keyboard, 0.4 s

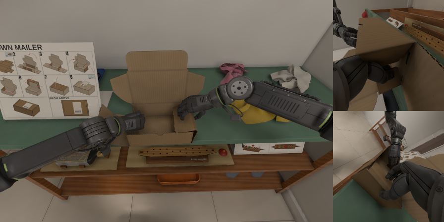R 82 414 375, -23 94 24, -97 -20 -11, 39, tips 12 12 104, 18 61 105, 3 66 106, -11 66 102, -23 67 92. L -117 458 395, -9 60 79, -100 -3 -9, 0, tips 12 -31 104, 16 -43 106, 3 -42 105, -10 -40 101, -23 -40 91. Base. Head -2 45. Camera 489, 0 71 70, 100 0 0

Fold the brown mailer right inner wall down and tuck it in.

R> a5 f3 s1 k2 j1 index -1 4 1 L> thumb 1 0 0 middle 1 2 -2
